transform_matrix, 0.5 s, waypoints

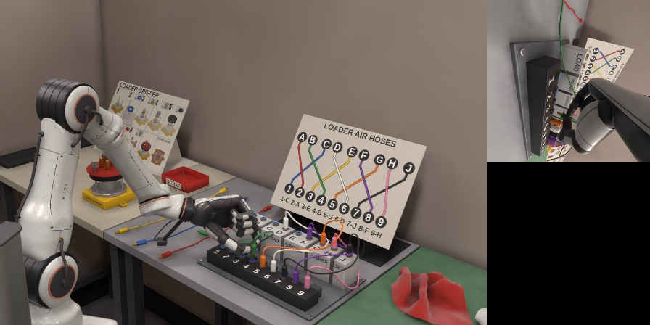R 460 -375 93, -33 -86 -40, 93 -36 -1, 0, tips 26 52 155, 26 78 157, 9 64 88, -14 62 79, -31 59 72. Base. Camera -938 -658 890, 91 21 -36, 23 -97 2
matrix: 0.138 0.933 -0.333 0.460 0.371 -0.360 -0.856 -0.375 -0.918 -0.005 -0.396 0.093; gripper: 0.000; thumb: 0.026 0.052 0.155; index: 0.026 0.078 0.157; middle: 0.009 0.064 0.088; ring: -0.014 0.062 0.079; little: -0.031 0.059 0.072
base: 0.000 0.000 0.000

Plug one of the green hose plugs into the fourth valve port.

matrix: 0.138 0.933 -0.333 0.457 0.371 -0.360 -0.856 -0.376 -0.918 -0.005 -0.396 0.084; thumb: 0.029 0.064 0.149; index: 0.028 0.067 0.151; ring: -0.015 0.062 0.079
